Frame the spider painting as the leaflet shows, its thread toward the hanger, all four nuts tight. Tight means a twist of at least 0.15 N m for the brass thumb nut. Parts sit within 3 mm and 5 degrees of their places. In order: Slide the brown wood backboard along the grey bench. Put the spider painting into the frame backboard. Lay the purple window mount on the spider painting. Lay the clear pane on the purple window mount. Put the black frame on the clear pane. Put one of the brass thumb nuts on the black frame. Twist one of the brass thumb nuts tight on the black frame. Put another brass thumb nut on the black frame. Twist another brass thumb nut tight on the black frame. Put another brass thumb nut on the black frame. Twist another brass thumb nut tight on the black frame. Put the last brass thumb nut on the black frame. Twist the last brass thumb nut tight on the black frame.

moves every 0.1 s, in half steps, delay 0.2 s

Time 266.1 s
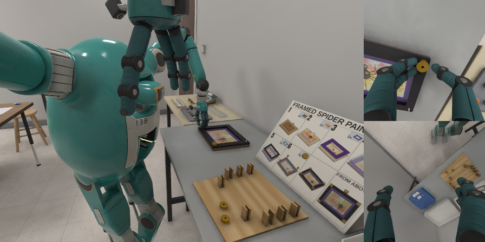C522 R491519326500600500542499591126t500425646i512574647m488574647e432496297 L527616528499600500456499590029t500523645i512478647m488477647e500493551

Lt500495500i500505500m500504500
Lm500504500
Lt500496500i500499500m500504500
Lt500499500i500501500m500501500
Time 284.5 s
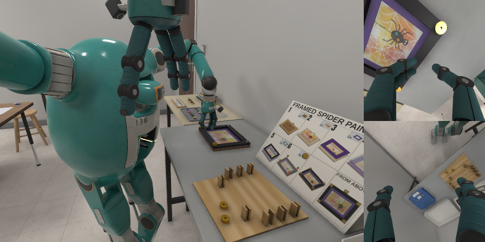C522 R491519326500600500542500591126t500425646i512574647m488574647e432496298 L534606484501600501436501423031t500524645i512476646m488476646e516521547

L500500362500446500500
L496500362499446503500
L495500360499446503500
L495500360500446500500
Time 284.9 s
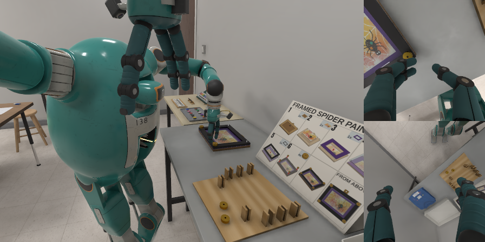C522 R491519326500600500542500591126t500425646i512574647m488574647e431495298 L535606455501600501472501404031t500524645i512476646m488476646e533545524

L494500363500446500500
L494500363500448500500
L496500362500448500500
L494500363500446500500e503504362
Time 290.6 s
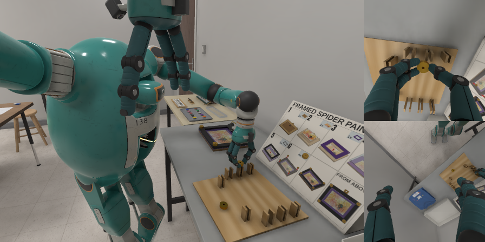C522 R491519326500600501542499591126t500425646i512574647m488574647e431495298 L558607421501600501586498551016t500516645i512483646m488483646e538560491

L554502624500428500500
L557502624500428500500
L557502624500428500500
L554502624500428500500
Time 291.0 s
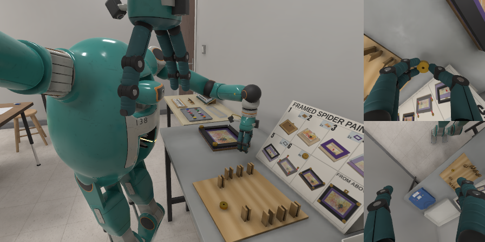C522 R491519326500600501542499591126t500425646i512574647m488574647e431496298 L570607448501600501547499588016t500516645i512483646m488483646e533559511

L553506622502430499500
L551508614502434499500
L540512588500448500500
L529516562500464500500
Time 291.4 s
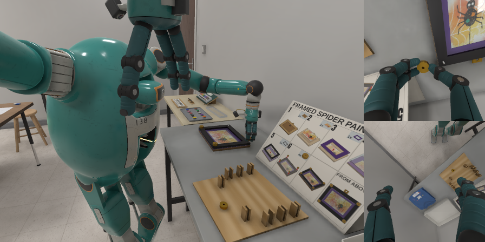C522 R491519326500600501542499591126t500425646i512574647m488574647e431495298 L581608474501600502496498600016t500516645i512483646m488483646e528556525

L515518536502480499500
L507514515
L501510502
L500504500500500500500
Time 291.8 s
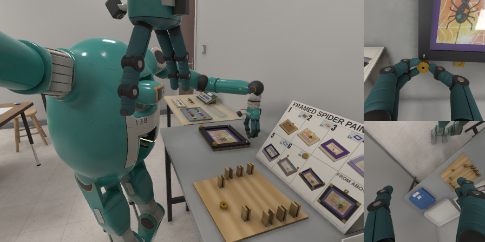C522 R491519326500600500542499591126t500425646i512574647m488574647e431495298 L585611483501600502479498598016t500516645i512483646m488483646e526556527

hold
hold
L492502498498500501500
L484506496
L482508497496500500500
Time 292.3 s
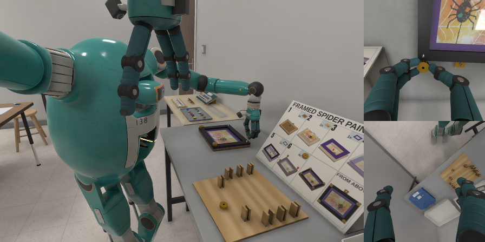C522 R491519326500600500542499591126t500425646i512574647m488574647e431495298 L585612483501600502479498598016t500516645i512483646m488483646e526556527

L484510496
L489512497498500501500m500515494
L496510498
L500508500
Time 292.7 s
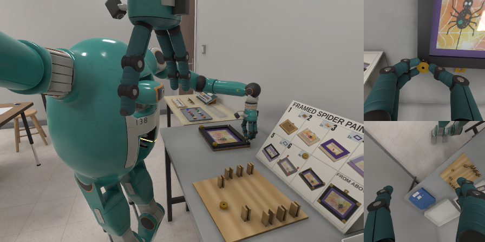C522 R491519326500600500542499591126t500425646i512574647m488574647e431495298 L581614482500600499479501598016t500516645i512483646m488483646e523557529

L500508500
hold
hold
hold
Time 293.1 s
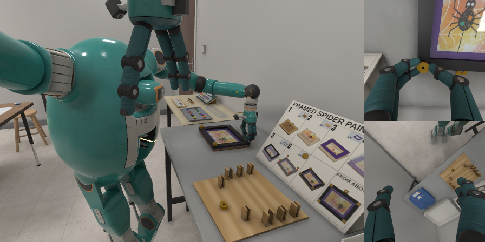C522 R491519326500600500542499591126t500425646i512574647m488574647e431495298 L581615482500600499479501598016t500516645i512483646m488484646e523558529

L500504500500504500500
L500504500500526500500t500487495i500509497m500513495
L500502500500552500500t500488496i500508498m500512496
L500502500500574500500t500489496m500511496
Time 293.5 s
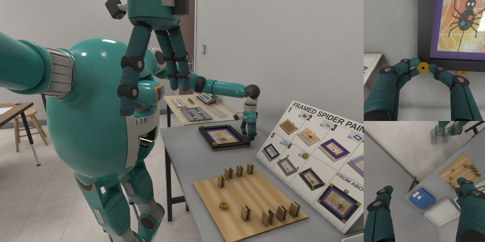C522 R491519326500600501542499591126t500425646i512574647m488574647e431496298 L581615482500600499482501598016t500516645i512483646m488484646e523557529

L500502500501586497500i500507498
L502502499501590497500
L502502499500592500500t500489496
L502502499500592500500m500510496
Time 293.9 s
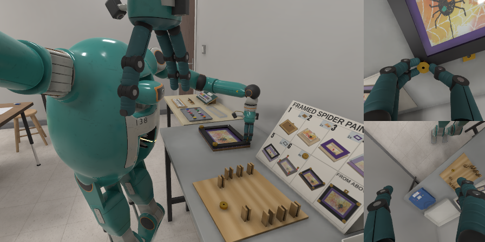C522 R491519326500600500542499591126t500425646i512574647m488574647e432496298 L581615482500600499536500593016t500517645i512483646m488484646e525554530

L500500500499592498500
L500502500501590497500
L500502500501592497500
L500500500499590498500
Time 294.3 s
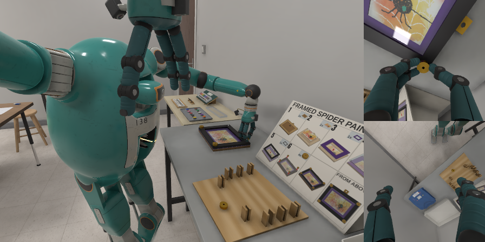C522 R491519326500600500542499591126t500425646i512574647m488574647e431495298 L581615482500600499587501550016t500517645i512483646m488484646e526551531

L502502499499590498500
L501502497501590497500
L499500498501590497500
L500500500500590500500
